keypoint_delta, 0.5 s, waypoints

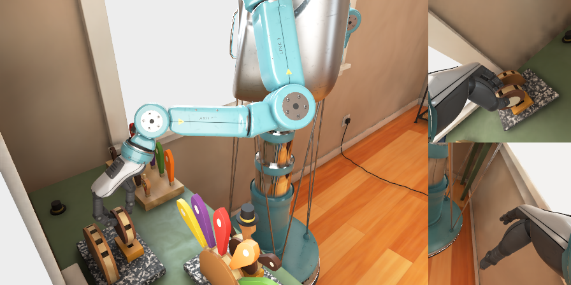R 296 644 1246, 0 100 0, -100 0 5, 96, tips 15 -12 123, 21 106 124, 4 106 125. L -215 453 485, 1 100 1, 77 -2 63, 20, tips 14 -27 124, 21 -62 126, 4 -63 125. Base. Camera 1336, -1 50 86, 100 2 0

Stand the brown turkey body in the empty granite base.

L501507498489500494513500512t501488497i499507498m500503499
